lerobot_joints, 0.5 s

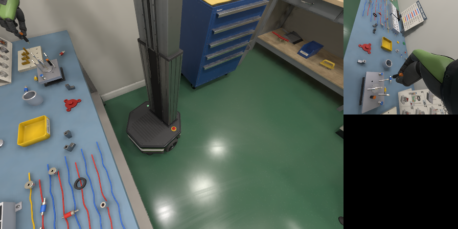R joints -45 115 137 -33 73, 396 -271 1093, 20 -22 -95, 75 66 1, 0, tips 15 35 124, 16 56 125, 7 45 63, -10 43 56. Torso joints 867. Base. Camera 388 582 1417, -40 -37 -83, -71 71 2
{"j1.pos": -45.0, "j2.pos": 114.9, "j3.pos": 137.3, "j4.pos": -33.3, "j5.pos": 73.2, "grip.pos": 0, "thumb_x.pos": 15.1, "thumb_y.pos": 35.3, "thumb_z.pos": 123.9, "index_x.pos": 16.0, "index_y.pos": 56.2, "index_z.pos": 125.4, "middle_x.pos": 6.6, "middle_y.pos": 44.6, "middle_z.pos": 63.0, "ring_x.pos": -10.2, "ring_y.pos": 43.3, "ring_z.pos": 55.9, "t1.pos": 867.3, "forward.pos": 0.0, "left.pos": 0.0, "turn_left.pos": 0.0}

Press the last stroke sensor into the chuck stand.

{"j1.pos": -45.2, "j2.pos": 114.5, "j3.pos": 137.0, "j4.pos": -32.7, "j5.pos": 72.7, "grip.pos": 0, "thumb_x.pos": 16.6, "thumb_y.pos": 50.9, "thumb_z.pos": 117.9, "index_x.pos": 18.7, "index_y.pos": 39.4, "index_z.pos": 118.6, "middle_x.pos": 6.6, "middle_y.pos": 44.6, "middle_z.pos": 62.9, "ring_x.pos": -10.2, "ring_y.pos": 43.3, "ring_z.pos": 55.9, "t1.pos": 809.5, "forward.pos": 0.0, "left.pos": 0.0, "turn_left.pos": 0.0}
